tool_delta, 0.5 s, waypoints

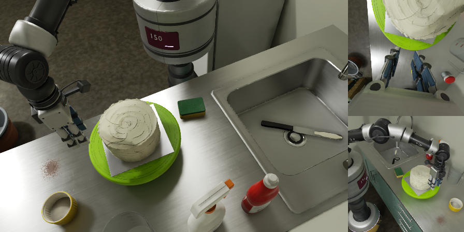R -317 562 329, 0 100 0, 38 0 -93, 39. Camera 1662, -7 83 55, 100 9 0

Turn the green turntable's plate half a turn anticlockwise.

R512472421500500500567
